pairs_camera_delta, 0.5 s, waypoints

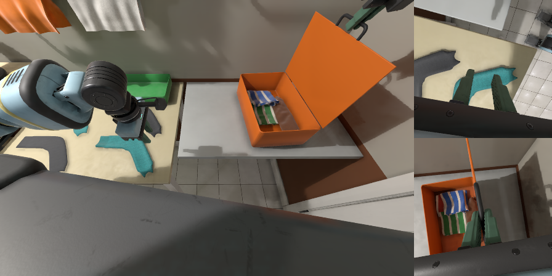R 409 -316 381, 9 5 99, 99 -15 -8, 8. L -198 -11 460, 0 44 90, 2 90 -44, 30. Base. Head 9 57. Camera 1300, 0 -54 -84

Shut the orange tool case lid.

R: position x=-47 y=+5 z=-2 rotation rx=+0.1 ry=+2.3 rz=-2.1 grip=-2 | L: position x=+0 y=+0 z=+0 | base forward=+0 left=+0 turn_left=+0.0 | head pan=+0.0 tilt=-0.1
